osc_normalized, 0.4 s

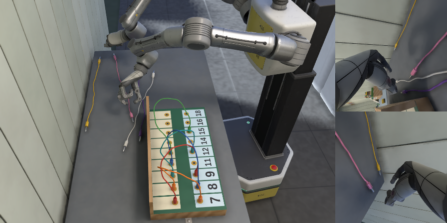R 760 -405 91, 7 -70 -71, 100 5 5, 11, tips 17 31 122, 18 70 124, 6 47 80, -11 44 71. L 732 87 91, 0 71 -71, -100 -5 -5, 11, tips 16 -31 122, 18 -70 123, 7 -47 80, -11 -44 71. Base. Camera 800 1114 1056, -16 -69 -71, -97 22 0

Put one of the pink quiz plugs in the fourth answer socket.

[0.005, -0.013, -0.089, -0.014, 0.005, 0.016, 0.79, 0.000, 0.000, 0.000, 0.000, 0.000, 0.000, 0.000, 0.000, 0.000, 0.000, 0.000, 0.000, 0.013, -0.008, -0.093, 0.002, 0.002, -0.014, 0.79, 0.000, 0.000, 0.000, 0.000, 0.000, 0.000, 0.000, 0.000, 0.000, 0.000, 0.000, 0.000, 0.000, 0.000, 0.000]
